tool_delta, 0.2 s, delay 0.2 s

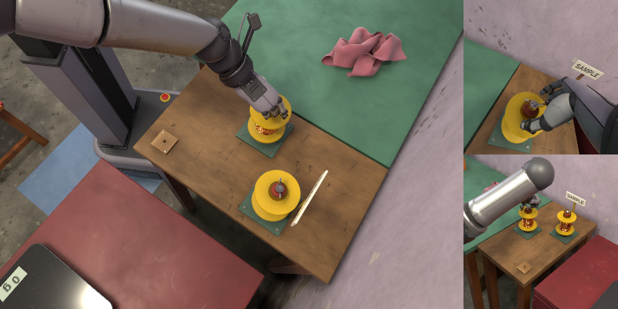R 89 556 328, 29 93 24, 64 0 -77, 41, tips 13 2 104, 12 76 105, 5 37 62, -8 34 55. Base. Camera 703, 1 93 36, 100 -1 0

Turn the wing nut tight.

R492490496500484500499t500501500i500500500m500500500r500500500 B500500500
